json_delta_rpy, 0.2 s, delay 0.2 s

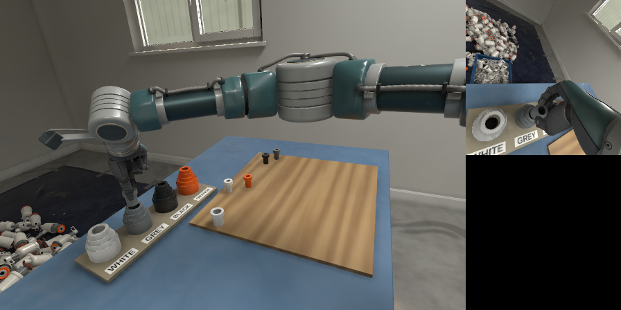R 741 -321 116, 1 0 -100, 57 -82 1, 24, tips 15 28 124, 24 67 125, 6 66 125, -10 42 56, -22 42 51. Base. Camera 376 124 406, 23 -89 -40, -97 -22 -9

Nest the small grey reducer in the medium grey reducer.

{"arm": {"position": {"x": 0.2, "y": -0.2, "z": -9.7}, "grip": 0.10, "thumb": {"thumb_x": 0.1, "thumb_y": -1.5, "thumb_z": 0.5}}}
